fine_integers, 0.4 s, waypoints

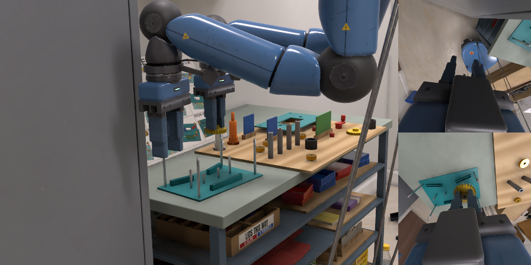R 480 -76 128, 0 0 -100, -25 -97 0, 17. L 371 289 173, 0 0 -100, 0 -100 0, 39. Base. Camera -204 1116 451, 51 -83 -24, -86 -51 -4
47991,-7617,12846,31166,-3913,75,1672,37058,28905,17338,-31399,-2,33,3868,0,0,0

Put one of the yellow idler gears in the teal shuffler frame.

46578,551,9423,31229,-3540,74,16,37040,28913,17337,-31408,-1,34,3868,-18,-11,0
